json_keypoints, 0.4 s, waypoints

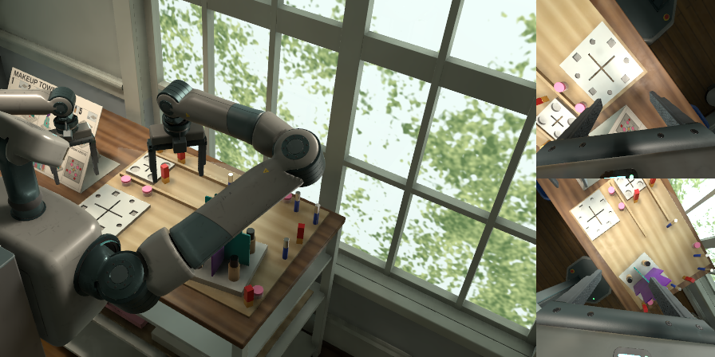R 466 -61 338, 10 12 -99, 72 -69 -1, 110. L 490 361 123, -5 -6 -100, -84 55 1, 110. Base. Camera -517 -853 1372, 68 36 -64, 50 -86 5
{"right": {"points": [453.6, -74.6, 456.2, 418.5, -15.8, 338.1, 512.9, -105.5, 337.2]}, "left": {"points": [495.7, 367.8, 242.8, 435.5, 396.0, 123.7, 544.3, 325.1, 122.7]}, "base": [0.0, 0.0, 0.000]}

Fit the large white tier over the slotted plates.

{"right": {"points": [456.9, -37.5, 416.8, 443.0, 28.4, 298.1, 498.5, -89.5, 297.6]}, "left": {"points": [494.4, 367.8, 219.7, 429.5, 379.3, 100.2, 555.9, 349.2, 99.4]}, "base": [0.1, 0.0, 0.000]}
